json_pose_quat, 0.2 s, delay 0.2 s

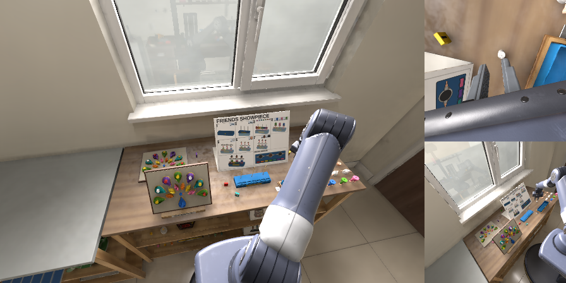R 496 -425 61, 8 -15 -99, -87 -48 0, 22. Base. Camera 21 137 785, 69 -12 -71, -17 -98 0
{"arm": {"position": [0.496, -0.425, 0.061], "rotation": [0.043, 0.858, -0.506, 0.074], "gripper": 0.022}, "base": [0.000, 0.000, 0.000]}

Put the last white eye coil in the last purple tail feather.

{"arm": {"position": [0.492, -0.443, 0.049], "rotation": [0.044, 0.858, -0.506, 0.076]}}
